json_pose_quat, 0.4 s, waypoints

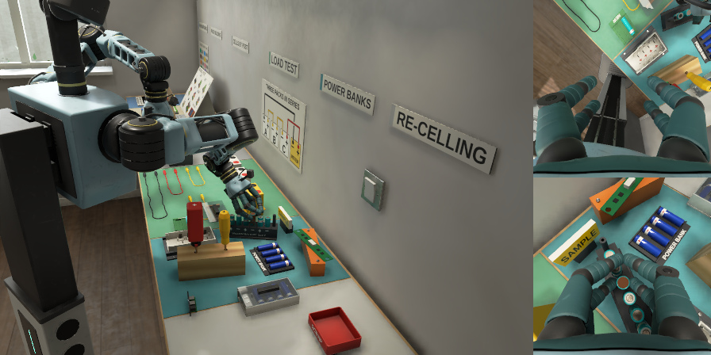R 502 -177 89, 14 -68 -72, -98 -19 -1, 0, tips 19 -4 131, 19 8 131, -19 17 131, -19 -14 131. L 292 22 331, -1 2 -100, 27 -96 -2, 62, tips 19 39 131, 19 -39 131, -19 -39 131, -19 39 131. Base. Camera -383 -948 762, 70 58 -42, 65 -76 3
{"right": {"position": [0.502, -0.177, 0.089], "rotation": [0.235, 0.715, -0.590, 0.291], "gripper": 0.000, "thumb": [0.019, -0.004, 0.131], "index": [0.019, 0.008, 0.131], "middle": [-0.019, 0.017, 0.131], "ring": [-0.019, -0.014, 0.131]}, "left": {"position": [0.292, 0.022, 0.331], "rotation": [0.009, -0.990, -0.139, 0.002], "gripper": 0.062, "thumb": [0.019, 0.039, 0.131], "index": [0.019, -0.039, 0.131], "middle": [-0.019, -0.039, 0.131], "ring": [-0.019, 0.039, 0.131]}, "base": [0.000, 0.000, 0.000]}

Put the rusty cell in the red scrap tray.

{"right": {"position": [0.502, -0.179, 0.168], "rotation": [0.236, 0.715, -0.590, 0.291], "thumb": [0.019, -0.001, 0.130], "index": [0.019, 0.004, 0.129], "middle": [-0.019, 0.012, 0.129], "ring": [-0.019, -0.009, 0.129]}, "left": {"rotation": [0.010, -0.990, -0.139, 0.002]}}
